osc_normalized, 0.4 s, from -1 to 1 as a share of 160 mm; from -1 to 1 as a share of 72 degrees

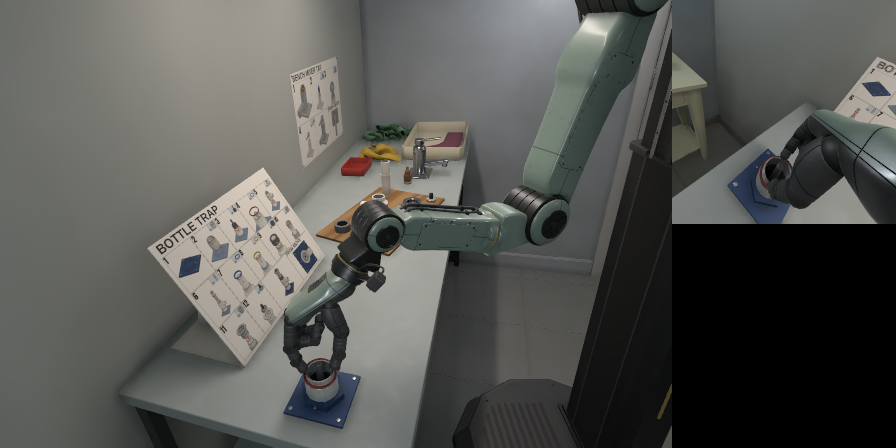R 608 278 80, -3 25 -97, 100 5 -1, 21, tips 19 27 148, 20 83 150, 8 53 83, -13 49 76. Base. Camera 487 779 617, 11 -88 -47, -99 -7 -10

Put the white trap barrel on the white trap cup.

[-0.002, -0.020, 0.128, 0.000, 0.000, 0.000, 0.45, 0.001, -0.007, 0.003, -0.001, 0.022, 0.004, 0.000, -0.002, 0.017, 0.000, -0.003, 0.009, 0.000, 0.000, 0.000]
